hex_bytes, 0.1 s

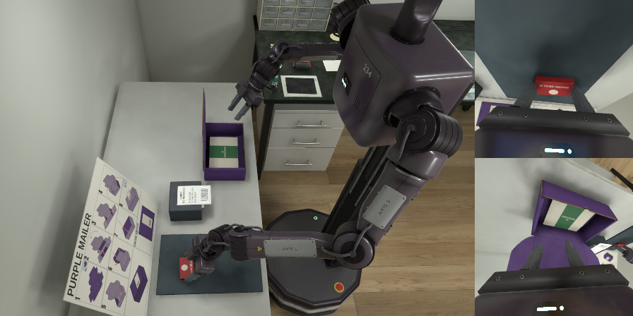R 44 986 981, -52 81 -27, 45 0 -89, 45. L -92 1132 436, -49 87 -6, 13 0 -99, 69. Base. Camera 1157, 4 79 61, 100 -5 0

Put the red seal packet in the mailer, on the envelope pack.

8008008008008008009627F67FF7D98008008006EC800800800
